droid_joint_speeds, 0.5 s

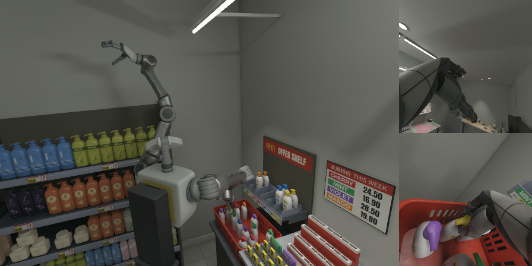R joints 78 27 -112 73 -149 34 -82, 688 -70 770, 9 2 -100, 97 22 9, 21, tips 15 31 135, 26 68 136, 7 68 136, -11 43 71. L joints 151 15 62 59 143 -56 70, 59 359 2042, -63 76 -17, 57 29 -77, 104, tips 9 10 133, 25 -112 135, 6 -113 135, -11 -113 131. Torso joints 800. Base. Camera -729 -760 1855, 81 54 -25, 54 -84 -7

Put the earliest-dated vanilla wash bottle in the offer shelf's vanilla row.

[0.05, 0.03, 0.00, 0.06, 0.03, 0.02, -0.01, 0.97, 0.005, 0.047, -0.017, -0.004, -0.025, -0.009, -0.002, -0.022, -0.010, 0.000, 0.000, -0.010, 0.00, 0.00, 0.00, 0.00, 0.00, 0.00, 0.00, 0.00, 0.000, 0.000, 0.000, 0.000, 0.000, 0.000, 0.000, 0.000, 0.000, 0.000, 0.000, 0.000, 0.000, 0.000, 0.000, 0.000]
